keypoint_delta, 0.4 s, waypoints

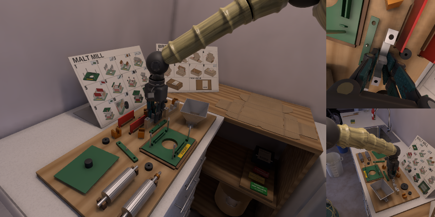R 0 405 637, 2 100 0, -87 2 50, 21. Base. Camera 1363, 4 50 87, 100 -9 0

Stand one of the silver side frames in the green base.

R500498501482501510518500489 B500500500
